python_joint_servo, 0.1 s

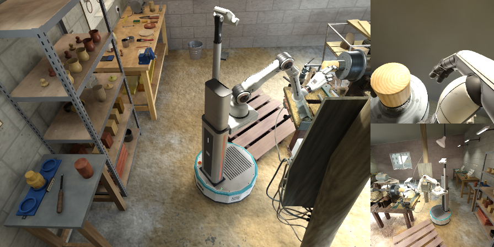R joints 21 46 107 39 -121 50, 786 -232 298, 97 -23 -5, 2 -11 99, 112, tips 21 0 177, 34 133 178, 9 133 178, -14 57 93, -30 55 84. Torso joints 574. Base. Camera -950 -909 1387, 34 60 -72, 84 -54 -5
arm.servo_j([0.364, 0.808, 1.872, 0.676, -2.111, 0.867])
arm.gripper.move(0.112)
arm.move_thumb(0.021, 0.000, 0.177)
arm.move_index(0.034, 0.133, 0.178)
arm.move_middle(0.009, 0.133, 0.178)
arm.move_ring(-0.014, 0.057, 0.093)
arm.move_little(-0.030, 0.055, 0.084)
torso.move(0.574)
base.move(0.000, 0.000, 0.000)

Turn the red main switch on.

arm.servo_j([0.338, 0.740, 1.958, 0.712, -2.054, 0.691])
arm.move_middle(0.009, 0.134, 0.178)
arm.move_ring(-0.014, 0.057, 0.094)
